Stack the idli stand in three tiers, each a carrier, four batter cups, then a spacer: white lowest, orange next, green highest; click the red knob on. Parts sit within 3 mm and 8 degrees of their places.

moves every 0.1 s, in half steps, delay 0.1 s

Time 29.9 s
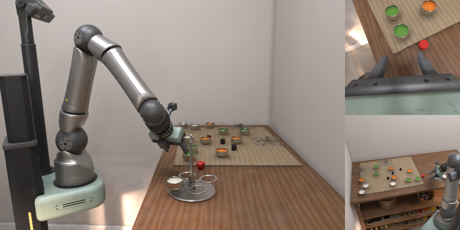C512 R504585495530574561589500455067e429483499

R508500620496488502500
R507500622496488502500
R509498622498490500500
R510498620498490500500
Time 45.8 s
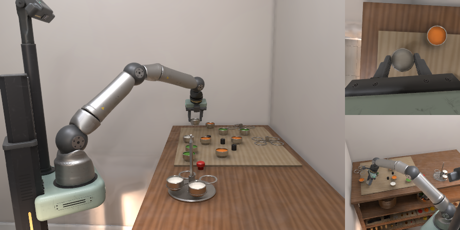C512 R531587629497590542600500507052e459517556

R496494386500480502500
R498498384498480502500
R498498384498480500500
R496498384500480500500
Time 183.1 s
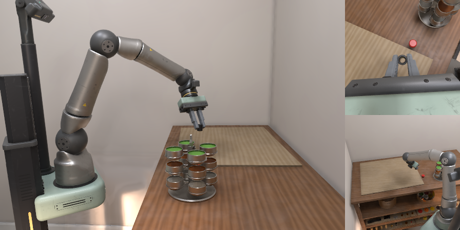C512 R526569513524582448409500458019e440487502

R470466391
R470468391
R472468391
R472468391
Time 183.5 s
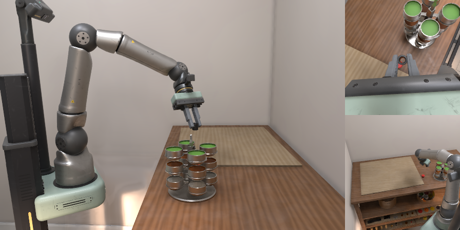C512 R520562488524582448409500458019e423482501

R472468393
R475472405
R479478419
R486484443
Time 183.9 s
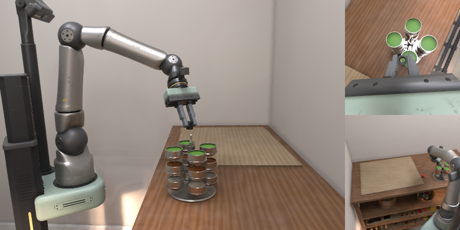C512 R514555465524582448409500458019e414480503

R491490468
R497494486
hold
hold
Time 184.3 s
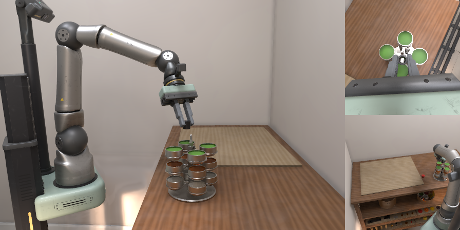C512 R511552456524582448409500458019e412480503

hold
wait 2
R504500490
R509502478
R513506472
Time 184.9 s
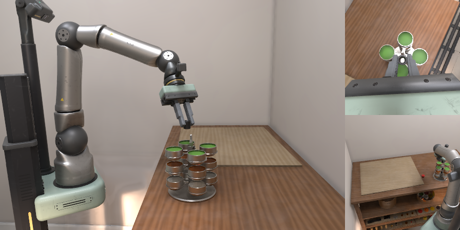C512 R512552455524582448409500458019e412480503

R513508474
R509512484
R502518496
R500524502
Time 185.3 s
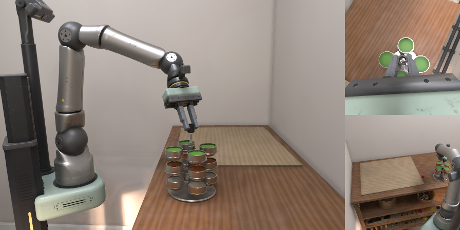C512 R514554450524582448409500458019e416480500

R500526502
R500528500
R500532500
R500526500
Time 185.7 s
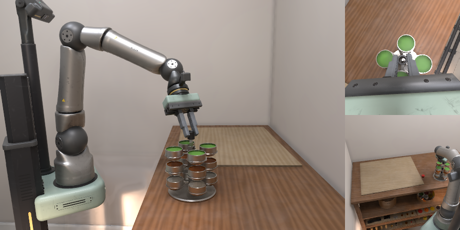C512 R514560450524582448409500458019e417481499

R500518500500500500514
R498510500
hold
R500500500
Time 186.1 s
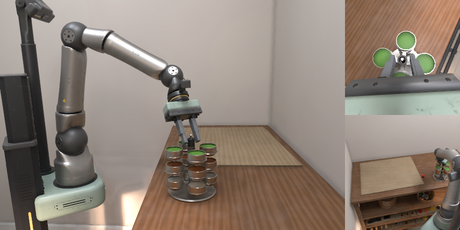C512 R514565450524582448409500458033e419481498

hold
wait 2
R496490510
R491478522
R490468542502502500500
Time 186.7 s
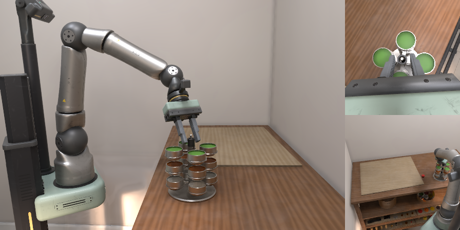C512 R514564451524582448409500458033e418481499

R498466560502506500500
R513486575504514502500
R529512581508520504514
R535542585510524504500e569514469
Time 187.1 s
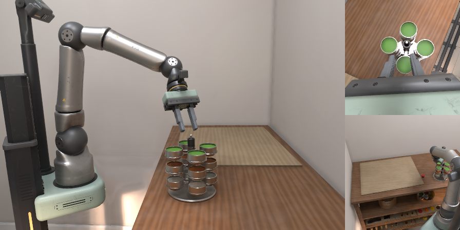C512 R514558464521583448407500464033e416480501

R531564587512526502500
R529576585512526502500
R525580583510524502500
R521578573510524500500
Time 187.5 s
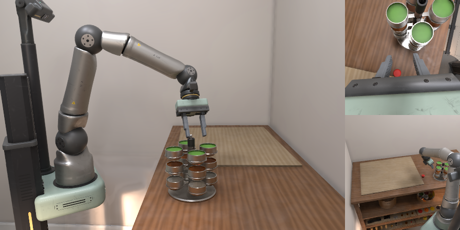C512 R521571483509587452402500482047e434485495

R516570561510520500500
R510550542506514500500
R505530526504508500500
R504512510
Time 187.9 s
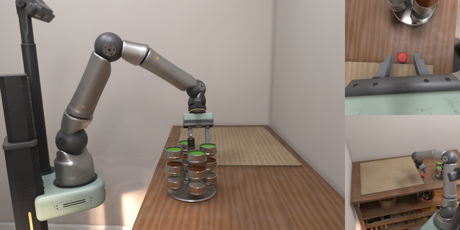C512 R525586497501590457400500497047e448491495

R502504502
hold
hold
R500508494
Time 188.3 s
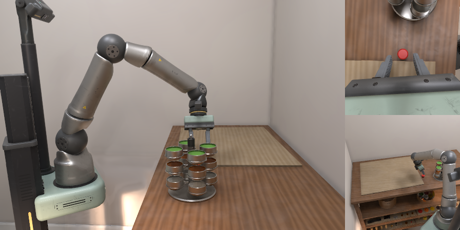C512 R525587498501591458400500499047e450492495

R498518488
R501536484
R501550486
R500546492
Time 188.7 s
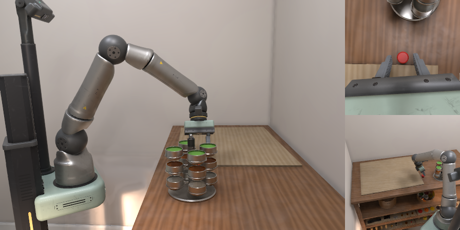C512 R525593495500591458400500499047e451493494

R500532498
R500522500
R500516500e508508492
R500508500
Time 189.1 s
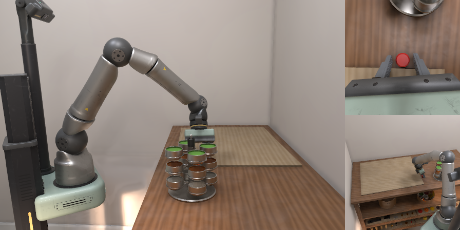C512 R525600495500591458400500498047e455495494

R500502500
hold
R500500500500502500472
hold
R500500500500500500500
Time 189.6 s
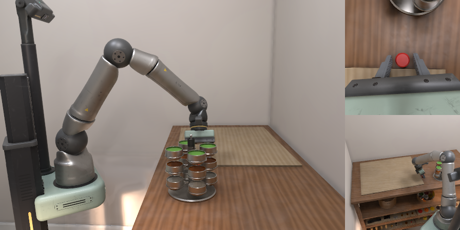C512 R525601495500591458400500499046e456496493

hold
hold
hold
R500488500
R500472498
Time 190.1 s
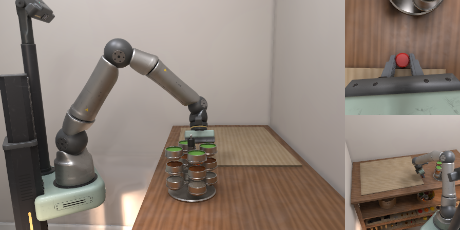C512 R525601495500591458400500499030e456496493

R496446492
R495424482
R491408462
R488402444
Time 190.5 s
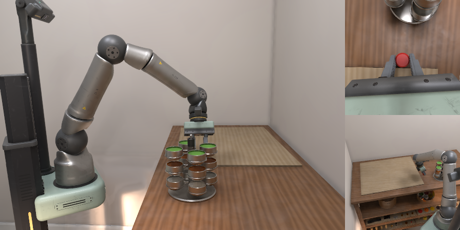C512 R524590493500591458400500499030e449492493

R485402431
R483406425
R479414419
R475420419
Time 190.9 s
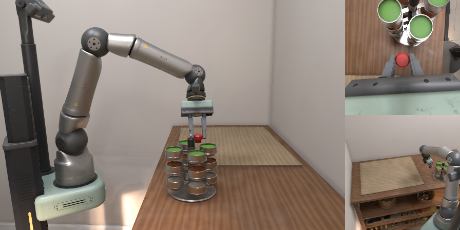C512 R521568478500591458400500499030e436486493

R475434423
R475452429
R480472447
R485488467
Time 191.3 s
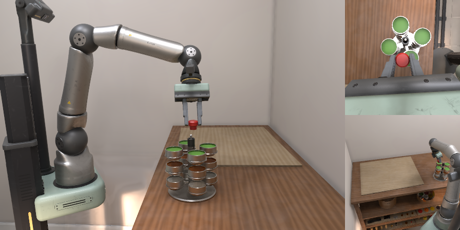C512 R516553461500591458400500499030e427483494

R495498486
hold
hold
hold
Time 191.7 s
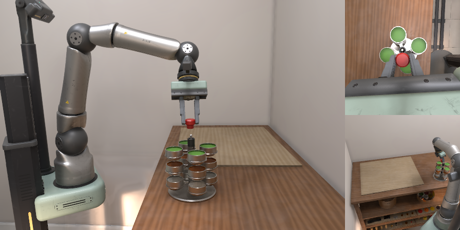C512 R514552456500591458400500499030e425483494

R500502488
R501504476
R501508472
R501512474
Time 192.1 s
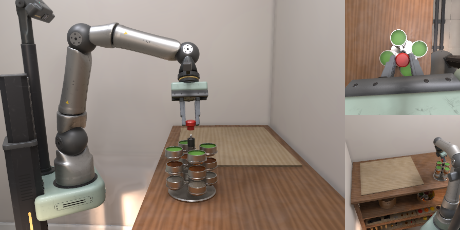C512 R514552453500591458400500499030e426483493

R501518484
R500522496
R500522500
R500522500
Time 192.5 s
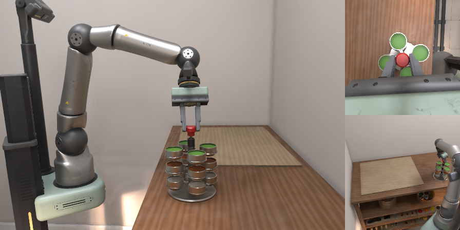C512 R514556450500591458400500499030e427483492

R500518500
R500520500
R500524500e504502488
R500524498
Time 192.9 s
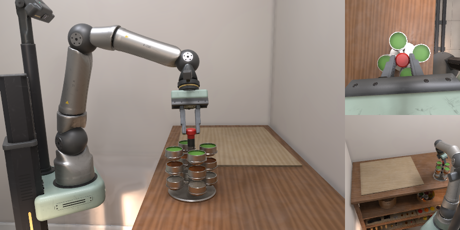C512 R514558450501590457400500499030e427483492

R500526498
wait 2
R500516498
R500506498
R500500498
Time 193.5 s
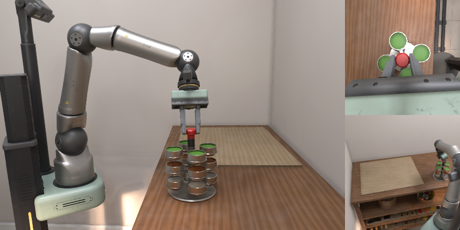C512 R514558450501590457400500499030e427483491

R500494498
R500492498
hold
hold
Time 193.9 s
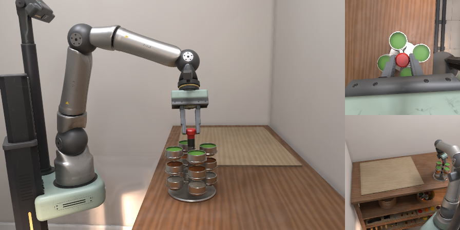C512 R514558450500591458400500499030e427484491

R500496500
R500498500500500500525
hold
hold
R500502500
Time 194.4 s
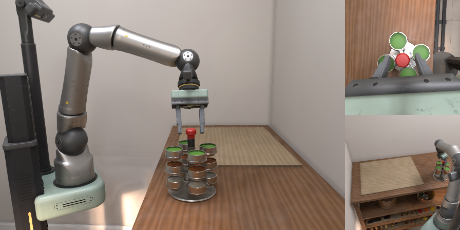C512 R514557450501591458400500499055e427483491

R500500500
R500488506
R499470514
R501444524
R501420532
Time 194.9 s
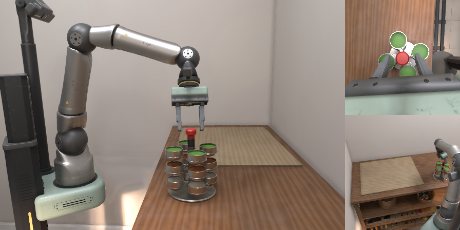C512 R514554452500591458400500499055e426483492

R499408536
R499412532
R499434522
R501462514
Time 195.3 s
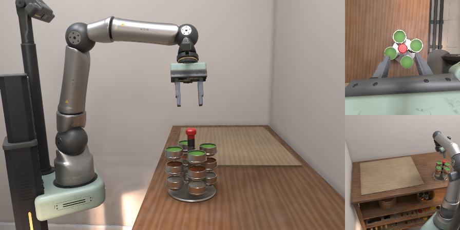C512 R514535459501591458400500499055e423482495

R502484506
hold
R500500500
hold
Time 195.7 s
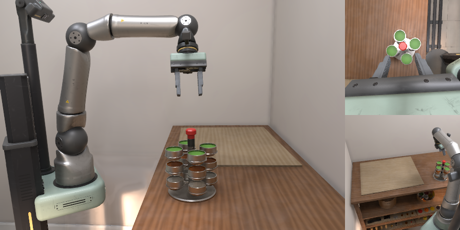C512 R514530461500591458400500499055e424482496

hold
hold
hold
hold
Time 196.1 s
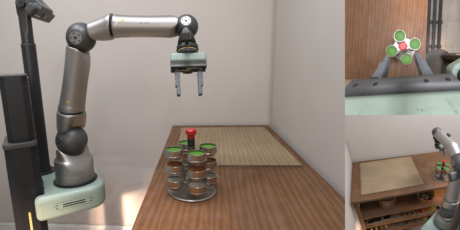C512 R514530461500591458400500499055e424482496

hold
hold
hold
hold
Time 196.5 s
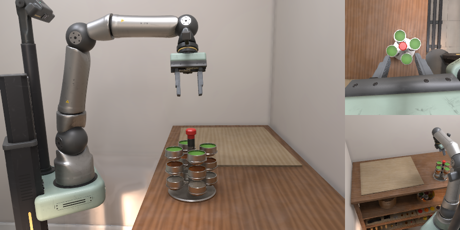C512 R514530461500591458400500499055e424482496

done
